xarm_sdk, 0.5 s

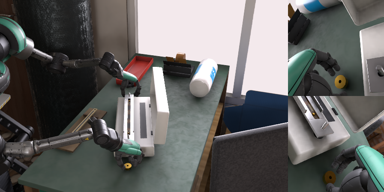R 665 -182 22, -1 0 -100, 77 64 0, 29, tips 16 27 123, 23 74 125, 6 70 124, -10 41 64, -21 40 58. L 587 304 22, 0 -1 -100, -81 -58 1, 42, tips 15 -19 124, 23 -78 125, 6 -75 125, -10 -40 66, -22 -39 60. Base. Camera 854 -1092 847, -12 85 -50, 99 14 -1
right.set_servo_cartesian([665.2, -181.7, 22.0, -179.8, -0.3, 130.0])
right.set_gripper_position(261)
right.move_thumb(16.0, 27.2, 122.8)
right.move_index(23.1, 73.9, 124.9)
right.move_middle(6.1, 69.6, 124.0)
right.move_ring(-9.7, 40.6, 63.8)
right.move_little(-20.9, 39.7, 57.9)
left.set_servo_cartesian([586.5, 304.3, 21.6, 179.6, -0.3, -54.4])
left.set_gripper_position(370)
left.move_thumb(15.4, -19.4, 124.3)
left.move_index(23.3, -77.6, 124.9)
left.move_middle(6.3, -74.7, 125.5)
left.move_ring(-9.9, -40.0, 65.6)
left.move_little(-21.6, -38.8, 59.5)
base.move(0.0, 0.0, 0.0)

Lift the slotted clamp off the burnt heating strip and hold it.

right.set_servo_cartesian([663.6, -176.7, 91.8, -183.1, 0.1, 128.7])
right.set_gripper_position(468)
right.move_thumb(15.1, 13.4, 124.5)
right.move_index(24.1, 80.8, 125.0)
right.move_middle(6.1, 81.1, 125.0)
right.move_ring(-9.6, 40.5, 66.6)
right.move_little(-21.2, 38.6, 59.4)
left.set_servo_cartesian([586.6, 304.1, 91.1, 182.9, -0.4, -55.4])
left.set_gripper_position(265)
left.move_thumb(15.4, -27.5, 123.5)
left.move_index(23.3, -71.7, 125.2)
left.move_middle(6.3, -68.9, 125.1)
left.move_ring(-10.1, -40.8, 65.2)
left.move_little(-20.6, -38.8, 58.6)
